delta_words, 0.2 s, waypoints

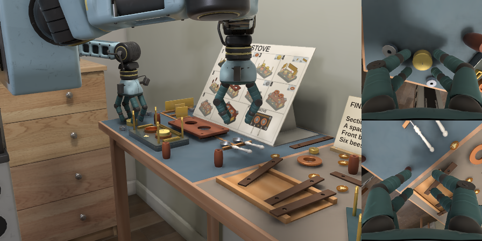R 128 235 861, 0 100 0, 98 0 -20, 33, tips 19 -25 131, 19 25 131, -19 24 131, -19 -24 131. L -178 332 1240, 0 100 0, 77 0 -64, 36, tips 19 26 131, 19 -26 131, -19 -26 131, -19 26 131. Base. Camera 1179, -1 27 96, 100 3 0

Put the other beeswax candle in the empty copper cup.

R near 1 tipaway 0 open 1t500500500i500501500m500500500r500500500 L down 6 tipaway 0 close 7t500493500i500506500m500507500r500494500 B501500500
